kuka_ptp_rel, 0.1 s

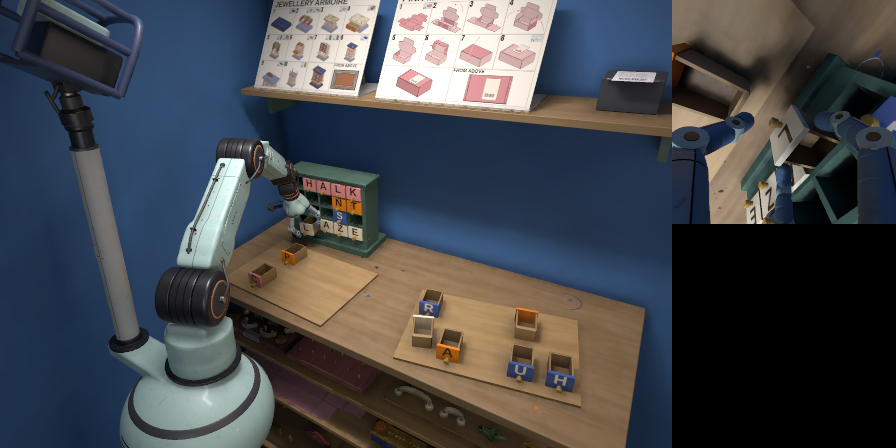R joints -23 49 70 -16 39 31, 653 244 104, 33 -1 -94, 94 4 33, 71, tips 0 -43 147, 38 22 147, -38 22 147. Torso joints 307. Base. Camera -456 -703 871, 72 52 -47, 56 -83 -6

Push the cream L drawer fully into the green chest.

PTP_REL {A1 -0.26, A2 -1.13, A3 2.35, A4 -0.60, A5 -1.10, A6 0.93}
GRIP(70.5)
